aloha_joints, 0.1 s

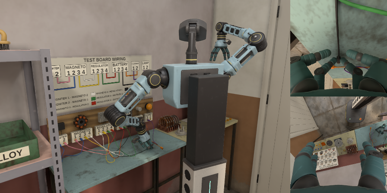R joints 32 140 -4 106 143 -108 -82, 266 -393 624, 0 0 -100, 0 100 0, 112, tips 19 -66 131, 19 66 131, -19 66 131, -19 -66 131. L joints 0 52 -49 110 -134 52 52, 295 162 20, 6 -35 -94, 99 17 0, 29, tips 19 23 109, 19 -23 109, -19 -11 133, -19 11 133. Torso joints 852. Base. Camera -946 686 692, 90 -37 -22, -38 -93 -1
[0.001, 0.905, -0.861, 1.919, -2.331, 0.916, 0.912, 0.26, 0.019, 0.023, 0.109, 0.019, -0.023, 0.109, -0.019, -0.011, 0.133, -0.019, 0.011, 0.133, 0.566, 2.442, -0.067, 1.849, 2.492, -1.878, -1.437, 1.00, 0.019, -0.066, 0.131, 0.019, 0.066, 0.131, -0.019, 0.066, 0.131, -0.019, -0.066, 0.131, 0.852, 0.000, 0.000, 0.000]

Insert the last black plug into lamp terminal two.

[0.008, 0.921, -0.829, 2.070, -2.397, 1.017, 1.134, 0.27, 0.019, 0.023, 0.109, 0.019, -0.024, 0.109, -0.019, 0.007, 0.125, -0.019, -0.006, 0.125, 0.566, 2.442, -0.067, 1.848, 2.492, -1.879, -1.437, 1.00, 0.019, -0.066, 0.131, 0.019, 0.066, 0.131, -0.019, 0.066, 0.131, -0.019, -0.066, 0.131, 0.852, 0.000, 0.000, 0.000]
